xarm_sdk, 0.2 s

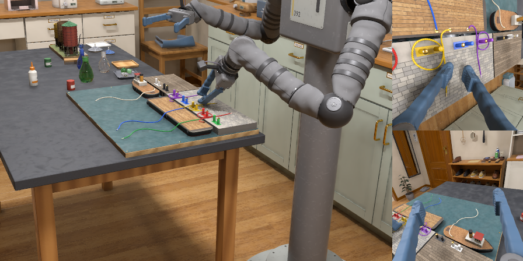R 443 -415 1049, 84 54 -7, 54 -84 6, 124. L 427 -93 865, 19 -64 -74, -27 -76 59, 17. Camera 1234 1482 1430, -41 -83 -36, -90 44 2
right.set_servo_cartesian([443.4, -415.0, 1048.6, 142.1, -84.6, 70.8])
right.set_gripper_position(850)
left.set_servo_cartesian([426.8, -93.4, 864.6, 141.7, -18.6, -5.7])
left.set_gripper_position(118)

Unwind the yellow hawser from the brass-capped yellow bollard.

right.set_servo_cartesian([443.4, -415.0, 1048.7, 142.0, -84.6, 70.9])
left.set_servo_cartesian([386.0, -95.3, 863.7, 141.7, -18.5, -5.7])
left.set_gripper_position(120)
